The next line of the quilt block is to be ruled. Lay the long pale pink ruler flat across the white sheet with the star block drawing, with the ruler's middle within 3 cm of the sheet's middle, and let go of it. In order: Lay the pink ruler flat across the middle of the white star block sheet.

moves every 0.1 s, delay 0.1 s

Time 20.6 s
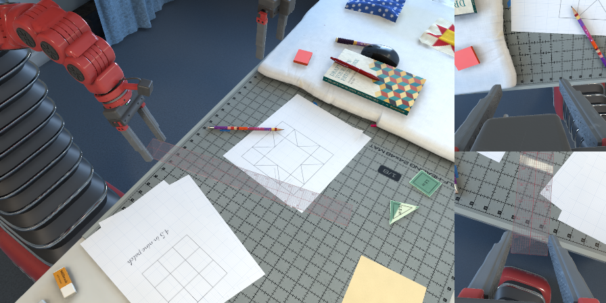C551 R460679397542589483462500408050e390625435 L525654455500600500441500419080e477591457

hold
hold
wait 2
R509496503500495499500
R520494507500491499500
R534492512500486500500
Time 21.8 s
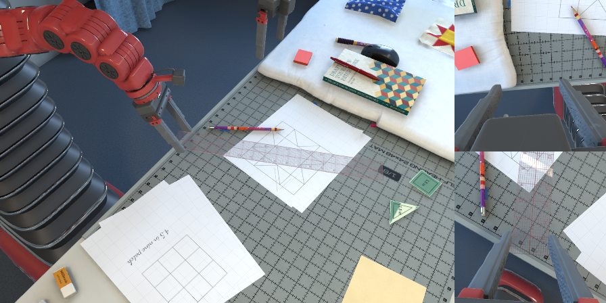C551 R480678403544589493486499401050e406623426 L525654455500600500441500419080e477591457

R521521508501489499500
R509521505
R503516503
R500510501
hold
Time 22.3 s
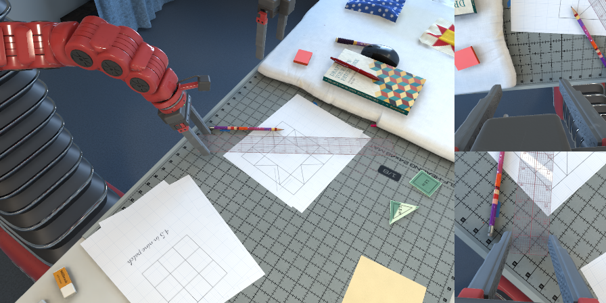C551 R488685406545589499498499400050e409626420 L525654455500600500441500419080e477591457

hold
hold
hold
hold
R499499500500500499510
R499499500500500499508
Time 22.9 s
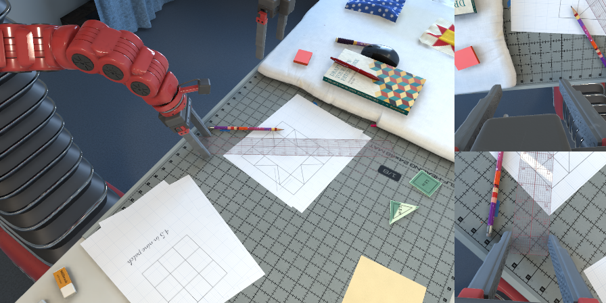C551 R488687406545589499498500400050e409627420 L525654455500600500441500419080e477591457

hold
hold
R499494500
R498485500
R497471500500500500510
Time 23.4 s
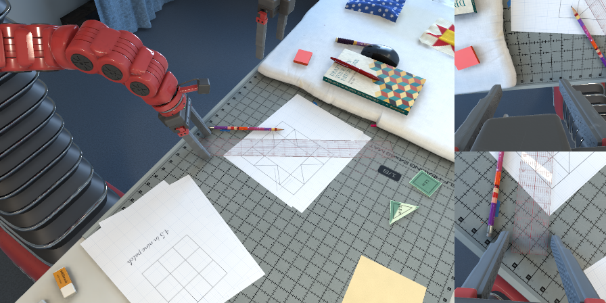C551 R488685406546589499499500400058e409626420 L525654455500600500441500419080e477591457

R494458499
R491449500500500500522
R489444501
R490446501
R491454501
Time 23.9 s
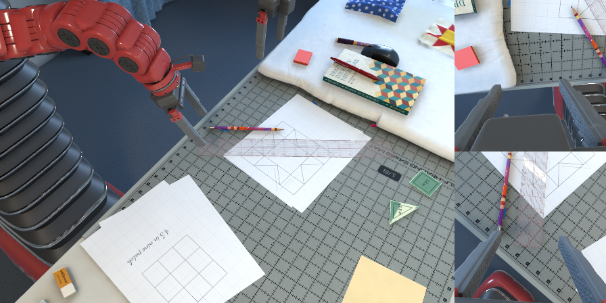C551 R485667406546589499499500400080e409617425 L525654455500600500441500419080e477591457

R494466500
hold
hold
hold
hold
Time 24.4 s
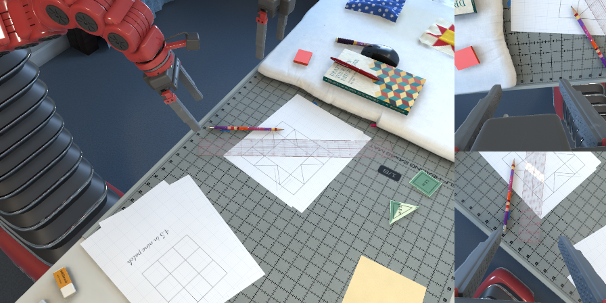C551 R484659406546589499499500400080e410613427 L525654455500600500441500419080e477591457

hold
hold
hold
hold
hold
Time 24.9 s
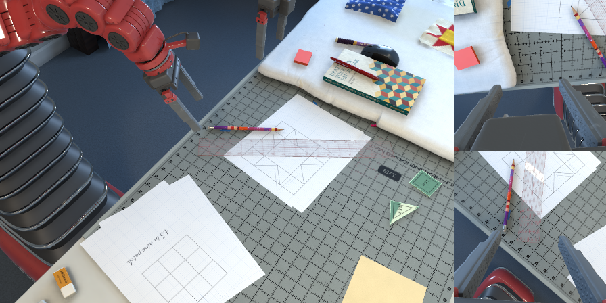C551 R484659406546589499499500400080e410613427 L525654455500600500441500419080e477591457

hold
hold
hold
hold
hold
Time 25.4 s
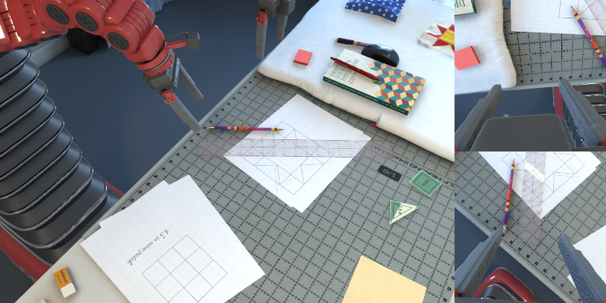C551 R484659406546589499499500400080e410613427 L525654455500600500441500419080e477591457

done
